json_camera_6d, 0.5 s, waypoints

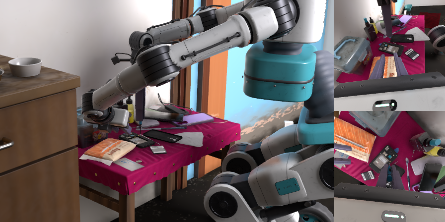R -90 18 1884, -2 95 32, 18 -31 93, 13. L -141 58 1763, 24 29 93, 95 12 -28, 30. Base. Camera 706, 2 -95 -32
{"right": {"position": [-0.090, 0.018, 1.884], "rotation": [-0.983, -0.082, 0.166, 0.183, -0.308, 0.934], "gripper": 0.013}, "left": {"position": [-0.141, 0.058, 1.763], "rotation": [0.194, -0.949, 0.249, 0.952, 0.121, -0.281], "gripper": 0.030}, "base": [0.000, 0.000, 0.000]}

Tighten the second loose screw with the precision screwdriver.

{"right": {"position": [-0.090, 0.021, 1.885], "rotation": [-0.983, -0.082, 0.166, 0.183, -0.308, 0.934], "gripper": 0.000}, "left": {"position": [-0.141, 0.058, 1.763], "rotation": [0.194, -0.949, 0.249, 0.952, 0.121, -0.281], "gripper": 0.030}, "base": [0.000, 0.000, 0.000]}
